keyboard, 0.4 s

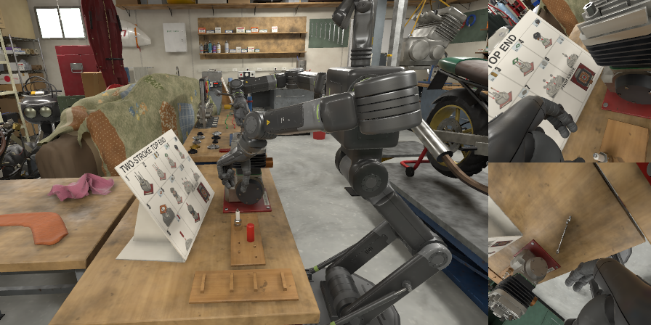R -12 235 1338, 24 0 -97, -2 100 0, 66, tips 15 6 124, 24 87 125, 6 88 126, -10 40 66, -21 39 59. L -28 347 794, 1 100 0, 77 0 -63, 34, tips 15 -22 125, 23 -71 125, 7 -71 125, -10 -41 66, -21 -39 59. Base. Camera 499, -1 33 94, 100 2 0

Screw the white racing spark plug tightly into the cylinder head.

L> a1 f44 s1 q7 x1
